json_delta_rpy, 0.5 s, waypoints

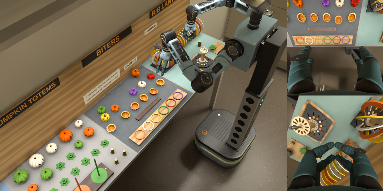R 483 -17 198, -1 0 -100, 79 61 -1, 0, tips 19 -9 129, 19 7 128, -19 7 128, -19 -8 128. L 338 458 339, 0 0 -100, 0 -100 0, 112, tips 19 66 131, 19 -66 131, -19 -66 131, -19 66 131. Base. Camera -385 1499 1514, 44 -50 -75, -76 -64 -2

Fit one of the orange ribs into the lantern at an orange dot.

{"right": {"position": {"x": 69.9, "y": 14.2, "z": -20.1}, "rotation": {"roll": 0.3, "pitch": -0.2, "yaw": 49.3}, "thumb": {"thumb_x": -0.1, "thumb_y": 0.8, "thumb_z": 0.5}, "index": {"index_x": 0.0, "index_y": -2.7, "index_z": 0.0}, "middle": {"middle_x": 0.0, "middle_y": -2.9, "middle_z": -0.1}, "ring": {"ring_x": 0.0, "ring_y": 2.8, "ring_z": 0.0}}, "left": {"position": {"x": 0.0, "y": -0.1, "z": -0.1}}, "base": {"forward": 0.0, "left": 0.1, "turn_left": 0.0}}
